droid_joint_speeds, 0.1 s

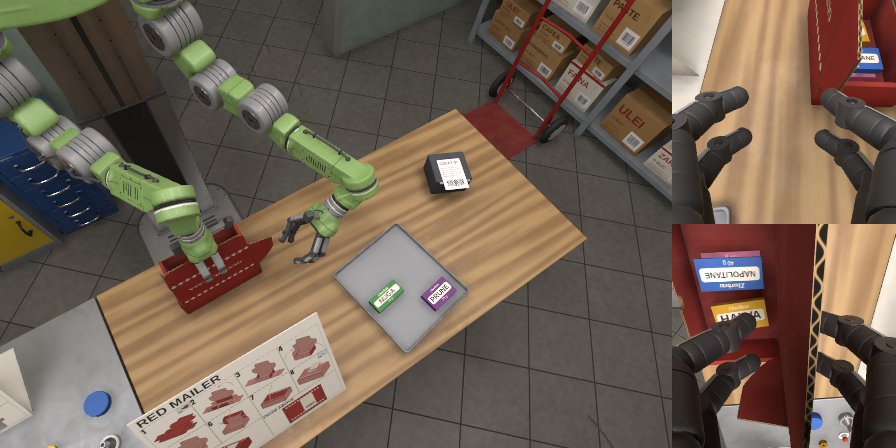R joints -23 28 74 10 51 -139 74, 591 15 1065, 7 0 -100, 100 3 7, 40, tips 18 -28 146, 18 28 146, -18 28 146, -18 -28 147. L joints 21 43 43 3 96 -131 34, 641 220 1010, 2 -77 -64, -100 -4 1, 54, tips 18 35 147, 18 -35 147, -18 -34 147, -18 34 146. Torso joints 727. Base. Camera 1058 38 2009, -38 28 -88, 53 85 4

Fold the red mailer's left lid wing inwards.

[0.00, 0.00, 0.00, 0.00, 0.00, 0.00, 0.00, 0.68, 0.000, 0.000, 0.000, 0.000, 0.000, 0.000, 0.000, 0.000, 0.000, 0.000, 0.000, 0.000, 0.00, 0.01, -0.01, 0.00, 0.00, 0.00, 0.00, 0.57, 0.000, 0.000, 0.000, 0.000, 0.000, 0.000, 0.000, 0.000, 0.000, 0.000, 0.000, 0.000, 0.000, 0.000, 0.000, 0.00]
